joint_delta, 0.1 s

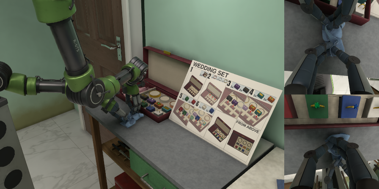R joints -1 6 84 30 -83 105, 497 -183 832, -9 -16 -98, -26 -95 17, 0, tips 0 -4 145, 12 3 147, -12 4 147. L joints -48 -1 81 46 -33 83, 419 -176 834, 50 -28 -82, -26 -95 17, 0, tips 0 6 146, 12 -5 148, -12 -3 147. Torso joints 734. Camera -424 -798 1514, 75 46 -47, 51 -86 -4

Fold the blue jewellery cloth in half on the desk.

R500500498500502499500t500516491i500487494m500486493 L500500498502502498500t500483491i500515493m500515493
